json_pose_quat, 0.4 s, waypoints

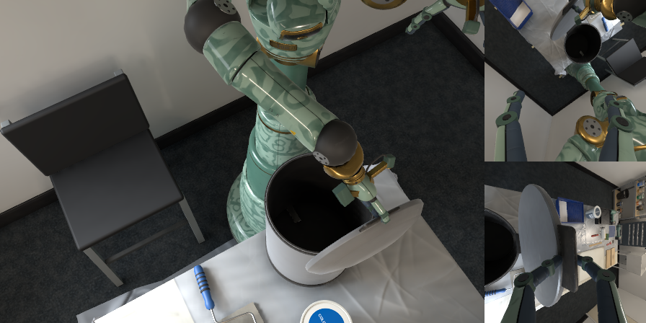R 418 253 608, 22 58 -79, 58 57 58, 8, tips 0 -8 96, 0 11 97. L 242 266 851, 0 0 -100, 0 -100 0, 83, tips 0 50 96, 0 -49 97. Camera 720 153 1368, -40 -17 -90, -29 96 -5
{"right": {"position": [0.418, 0.253, 0.608], "rotation": [0.004, 0.327, 0.886, 0.327], "gripper": 0.008, "thumb": [0.000, -0.008, 0.096], "index": [0.000, 0.011, 0.097]}, "left": {"position": [0.242, 0.266, 0.851], "rotation": [0.001, 1.000, 0.000, -0.001], "gripper": 0.083, "thumb": [0.000, 0.050, 0.096], "index": [0.000, -0.049, 0.097]}}

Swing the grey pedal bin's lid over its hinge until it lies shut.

{"right": {"position": [0.390, 0.226, 0.608], "rotation": [0.006, 0.323, 0.890, 0.323], "gripper": 0.000, "thumb": [0.000, 0.001, 0.090], "index": [0.000, -0.008, 0.088]}, "left": {"rotation": [0.001, 1.000, 0.000, 0.000]}}
